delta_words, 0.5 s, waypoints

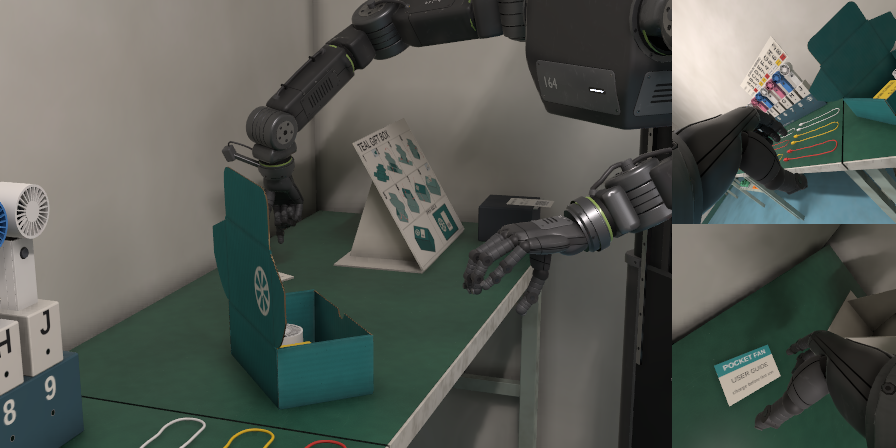R -121 485 1886, -11 93 -36, 27 37 89, 60, tips 12 -10 103, 13 89 104, 5 37 63, -8 33 59, -18 32 52. L 181 379 1188, -46 88 -9, 87 47 16, 58, tips 13 -4 104, 18 -74 105, 3 -74 105, -11 -75 102, -23 -73 92. Base. Camera 1369, 0 24 97, 100 1 0

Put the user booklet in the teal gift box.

R left 3 up 5 near 1 tipaway 4 ccw 12 tipleft 1 close 4t501503501i500497501m500500500r500500496l500501498 L right 0 open 1t500500500i500500500m500500500r500500500l500498499 B500500500
